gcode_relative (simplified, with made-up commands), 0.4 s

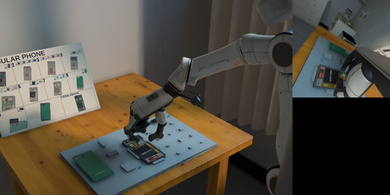R 488 266 801, 3 13 -99, 9 99 13, 15, tips 24 41 155, 25 93 157, 9 62 105, -14 56 94, -31 55 85. Camera -494 671 1511, 82 -35 -45, -39 -92 0

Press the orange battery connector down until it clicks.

G91 G1 X-2.1 Y-2.4 Z0.0 A0.7 B-0.3 C16.8 S15.0
